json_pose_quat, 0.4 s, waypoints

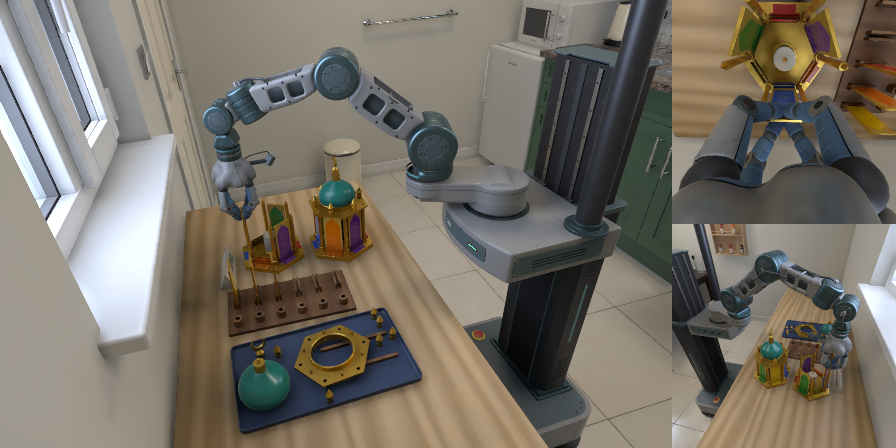R 666 -232 155, 0 0 -100, 71 71 0, 6, tips 0 -12 156, 12 0 156, 0 12 156, -12 0 156. Base. Camera 665 800 730, -20 -82 -54, -96 28 -7
{"arm": {"position": [0.666, -0.232, 0.155], "rotation": [0.000, 0.384, 0.923, 0.001], "gripper": 0.006, "thumb": [0.000, -0.012, 0.156], "index": [0.012, 0.000, 0.156], "middle": [0.000, 0.012, 0.156], "ring": [-0.012, 0.000, 0.156]}, "base": [0.000, 0.000, 0.000]}

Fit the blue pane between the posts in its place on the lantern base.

{"arm": {"position": [0.665, -0.232, 0.145], "rotation": [0.000, 0.377, 0.926, 0.001], "gripper": 0.000, "thumb": [0.000, 0.001, 0.149], "index": [-0.008, 0.000, 0.143], "middle": [0.000, -0.008, 0.143], "ring": [0.009, 0.000, 0.142]}}
